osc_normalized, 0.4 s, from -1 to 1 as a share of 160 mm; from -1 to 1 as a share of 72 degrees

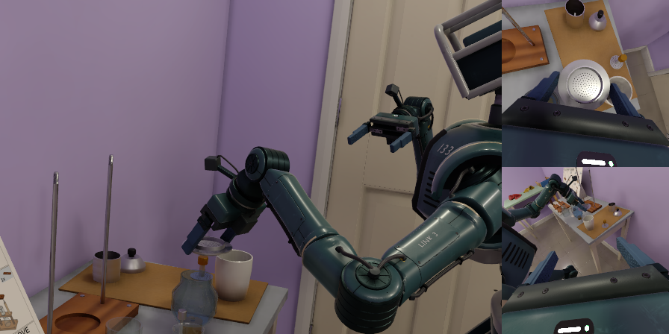R 278 -221 301, 43 81 -39, 88 -48 -3, 110. L 523 234 136, 52 -25 -82, -43 -90 0, 92. Base. Camera 176 1342 515, 24 -95 -19, -96 -26 10

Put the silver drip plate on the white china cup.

[0.000, 0.000, 0.000, 0.000, 0.000, 0.000, -1.00, -0.056, -0.131, -0.028, 0.000, 0.000, 0.000, -0.55, 0.000, 0.000, 0.000]
